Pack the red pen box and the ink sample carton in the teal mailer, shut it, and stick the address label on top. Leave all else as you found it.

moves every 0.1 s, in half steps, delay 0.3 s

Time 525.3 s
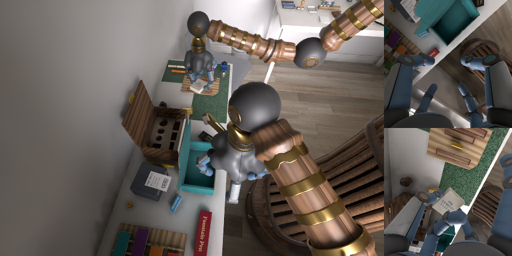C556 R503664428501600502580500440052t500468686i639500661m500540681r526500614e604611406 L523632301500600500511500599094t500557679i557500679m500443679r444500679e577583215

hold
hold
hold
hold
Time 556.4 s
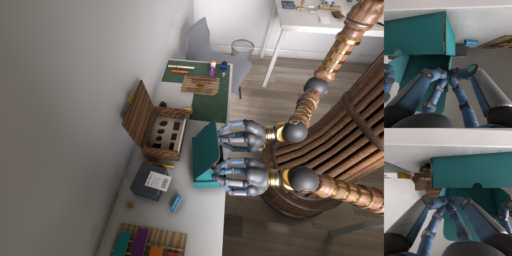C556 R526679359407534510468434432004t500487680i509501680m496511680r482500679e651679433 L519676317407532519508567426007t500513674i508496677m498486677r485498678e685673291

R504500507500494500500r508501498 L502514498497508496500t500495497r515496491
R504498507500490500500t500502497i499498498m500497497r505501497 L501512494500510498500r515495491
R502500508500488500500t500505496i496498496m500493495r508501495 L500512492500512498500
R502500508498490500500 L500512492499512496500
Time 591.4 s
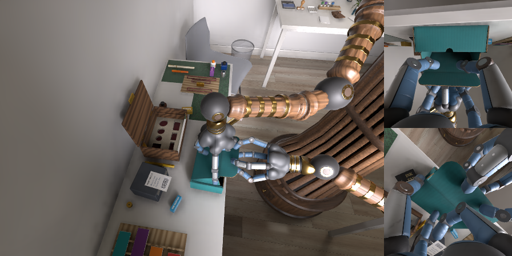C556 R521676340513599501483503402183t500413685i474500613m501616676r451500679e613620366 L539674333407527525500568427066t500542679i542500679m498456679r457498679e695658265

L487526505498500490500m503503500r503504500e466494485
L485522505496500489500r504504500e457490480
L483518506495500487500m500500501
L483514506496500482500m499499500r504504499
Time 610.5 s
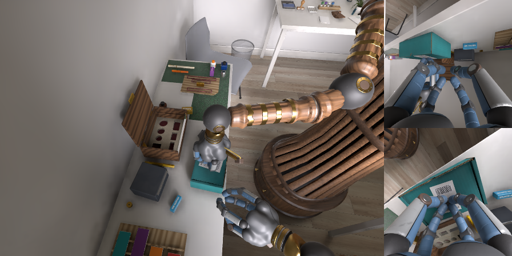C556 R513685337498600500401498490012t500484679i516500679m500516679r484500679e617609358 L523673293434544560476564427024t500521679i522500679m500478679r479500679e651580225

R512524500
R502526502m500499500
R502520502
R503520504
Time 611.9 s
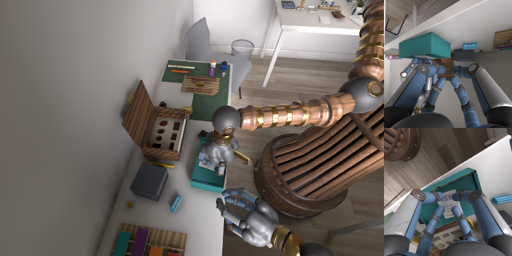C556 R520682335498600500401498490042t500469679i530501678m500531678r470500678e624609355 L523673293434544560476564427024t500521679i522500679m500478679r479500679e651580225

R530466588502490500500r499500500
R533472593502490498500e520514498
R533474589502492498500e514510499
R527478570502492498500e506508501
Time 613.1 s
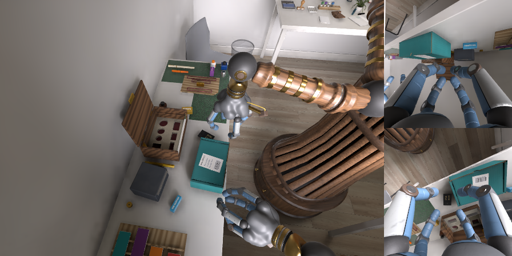C556 R531663365498600500402498479071t500455679i545500679m500545679r455500679e635610351 L524673293434544560476564427024t500521679i522500679m500478679r479500679e651580225

hold
hold
hold
hold
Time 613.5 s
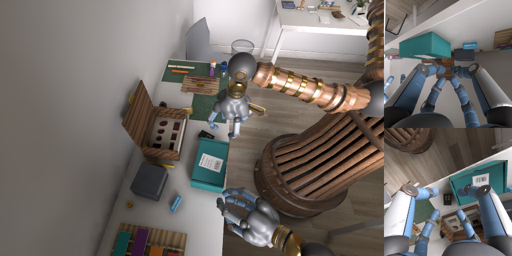C556 R531663365498600500402498479071t500455679i545500679m500545679r455500679e634610351 L524673293434544560476564427024t500521679i522500679m500478679r479500679e651580225

hold
hold
hold
hold
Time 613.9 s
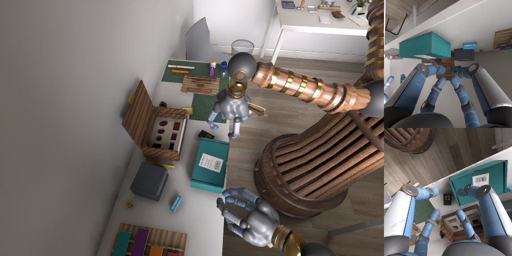C556 R531663365498600500402498479071t500455679i545500679m500545679r455500679e634610351 L524673293434544560476564427024t500521679i522500679m500478679r479500679e651580225

done
